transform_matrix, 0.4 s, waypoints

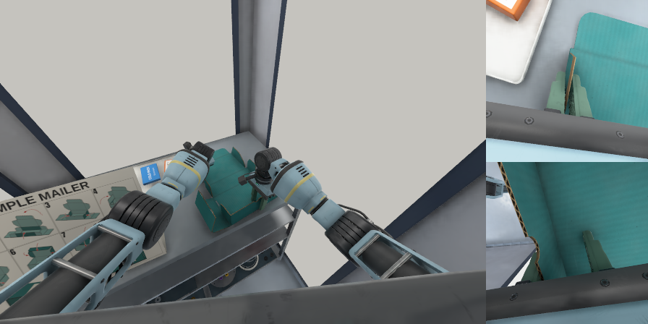R 490 -101 17, -13 13 -98, 87 49 -5, 44. L 683 152 29, 47 26 -85, 49 -87 1, 7. Base. Head -5 42. Camera 91 -7 599, 74 -6 -67, -9 -100 0
right matrix: -0.475 0.870 -0.128 0.490 0.862 0.490 0.129 -0.101 0.175 -0.050 -0.983 0.017; gripper: 0.044
left matrix: 0.735 0.493 0.466 0.683 0.421 -0.870 0.256 0.152 0.532 0.008 -0.847 0.029; gripper: 0.007
base: 0.000 0.000 0.000
head: -0.086 0.734

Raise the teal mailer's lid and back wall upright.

right matrix: -0.469 0.870 -0.153 0.489 0.865 0.488 0.119 -0.102 0.178 -0.077 -0.981 0.004; gripper: 0.045
left matrix: 0.735 0.491 0.467 0.684 0.415 -0.871 0.263 0.152 0.536 0.001 -0.844 0.032; gripper: 0.004
